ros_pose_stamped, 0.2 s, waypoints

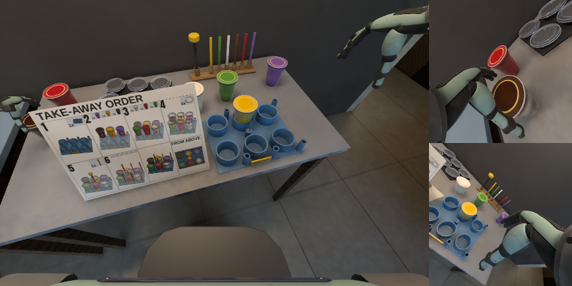R 425 -287 378, 0 0 -100, 97 25 0, 81, tips 13 -10 103, 18 89 104, 3 89 105. L 520 634 123, 0 0 -100, -96 -27 0, 81, tips 13 22 96, 17 -101 97, 3 -102 98. Base. Head 0 52. Camera 109 1 583, 55 0 -83, 0 -100 0
right_pose: {position: {x: 0.4255, y: -0.2866, z: 0.3776}, orientation: {x: -0.614, y: -0.789, z: 0.000, w: 0.000}}
right_gripper: {position: 0.0806}
right_thumb: {thumb_x: 0.0126, thumb_y: -0.0103, thumb_z: 0.1033}
right_index: {index_x: 0.0178, index_y: 0.0890, index_z: 0.1043}
right_middle: {middle_x: 0.0034, middle_y: 0.0895, middle_z: 0.1053}
left_pose: {position: {x: 0.5196, y: 0.6337, z: 0.1232}, orientation: {x: -0.796, y: 0.605, z: -0.001, w: 0.001}}
left_gripper: {position: 0.0806}
left_thumb: {thumb_x: 0.0128, thumb_y: 0.0221, thumb_z: 0.0963}
left_index: {index_x: 0.0175, index_y: -0.1008, index_z: 0.0966}
left_middle: {middle_x: 0.0034, middle_y: -0.1018, middle_z: 0.0979}
base: {forward: 0.0000, left: 0.0000, turn_left: 0.000}
head: {pan: 0.000, tilt: 0.900}

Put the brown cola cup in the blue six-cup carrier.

right_pose: {position: {x: 0.4255, y: -0.2864, z: 0.3776}, orientation: {x: -0.614, y: -0.789, z: 0.000, w: 0.000}}
right_thumb: {thumb_x: 0.0126, thumb_y: -0.0102, thumb_z: 0.1033}
left_pose: {position: {x: 0.5199, y: 0.6338, z: 0.1059}, orientation: {x: -0.796, y: 0.605, z: -0.001, w: 0.001}}
left_thumb: {thumb_x: 0.0130, thumb_y: 0.0224, thumb_z: 0.0962}
left_index: {index_x: 0.0174, index_y: -0.1012, index_z: 0.0963}
